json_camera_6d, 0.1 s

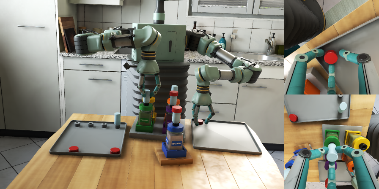R 19 -4 1204, -4 96 28, 58 -21 79, 21, tips 0 -17 144, 17 9 144, -16 10 144. L 284 130 1389, -3 96 28, 100 6 -7, 47, tips 0 31 146, 27 -16 147, -27 -16 147. Base. Camera 525, 4 -96 -28
{"right": {"position": [0.019, -0.004, 1.204], "rotation": [-0.814, -0.195, 0.546, 0.579, -0.206, 0.789], "gripper": 0.021, "thumb": [0.000, -0.017, 0.144], "index": [0.017, 0.009, 0.144], "middle": [-0.016, 0.010, 0.144]}, "left": {"position": [0.284, 0.130, 1.389], "rotation": [0.085, -0.278, 0.957, 0.996, 0.057, -0.072], "gripper": 0.047, "thumb": [0.000, 0.031, 0.146], "index": [0.027, -0.016, 0.147], "middle": [-0.027, -0.016, 0.147]}, "base": [0.000, 0.000, 0.000]}

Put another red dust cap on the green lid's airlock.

{"right": {"position": [0.020, -0.009, 1.202], "rotation": [-0.815, -0.194, 0.546, 0.578, -0.207, 0.790], "gripper": 0.024, "thumb": [0.000, 0.013, 0.124], "index": [-0.020, -0.011, 0.114], "middle": [0.021, -0.012, 0.113]}, "left": {"position": [0.284, 0.131, 1.390], "rotation": [0.084, -0.277, 0.957, 0.996, 0.056, -0.072], "gripper": 0.047, "thumb": [0.000, 0.032, 0.146], "index": [0.027, -0.016, 0.147], "middle": [-0.028, -0.016, 0.147]}, "base": [0.000, 0.000, 0.000]}
